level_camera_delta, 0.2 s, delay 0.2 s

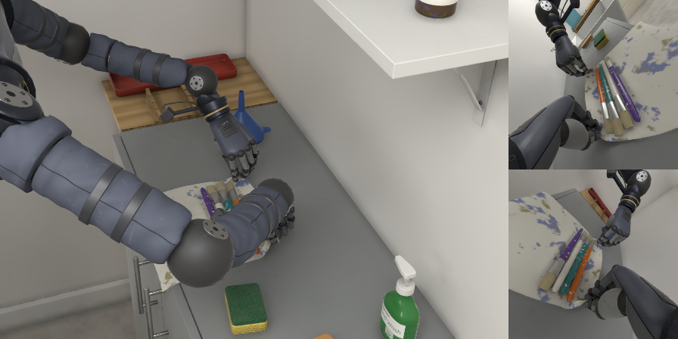R 48 1033 1154, 19 98 8, -19 -5 98, 0, tips 15 40 125, 22 49 125, 2 46 126, -12 47 122, -28 49 110. L -27 1034 1356, 20 98 6, -50 5 87, 0, tips 13 -40 125, 21 -49 125, 2 -48 126, -13 -47 122, -28 -49 109. Base. Camera 1067, 1 60 80, 100 -1 0

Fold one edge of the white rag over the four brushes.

R483487494509500476500t505532484i496481491m502492495r500500500l500500500 L484487495509499476500t507467484i498519491m502509495r500500500l500500500 B500500500
